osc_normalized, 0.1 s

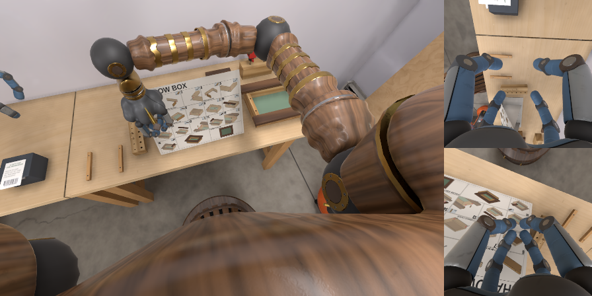R 480 130 205, 0 -1 -100, 42 91 -1, 17, tips 0 -18 179, 18 0 179, 0 18 179, -18 0 178. L 595 562 324, 0 0 -100, 67 75 0, 86, tips 0 53 179, 53 0 178, 0 -53 179, -53 0 179. Base. Camera 95 -12 743, 41 -11 -91, -26 -97 0

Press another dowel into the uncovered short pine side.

[0.014, 0.146, -0.016, 0.001, -0.001, -0.084, 0.82, 0.000, 0.000, 0.000, 0.000, 0.000, 0.000, 0.000, 0.000, 0.000, 0.000, 0.000, 0.000, 0.000, 0.000, 0.000, 0.000, 0.000, 0.000, 0.11, 0.000, 0.000, 0.000, 0.000, 0.000, 0.000, 0.000, 0.000, 0.000, 0.000, 0.000, 0.000, 0.000, 0.000, 0.000]
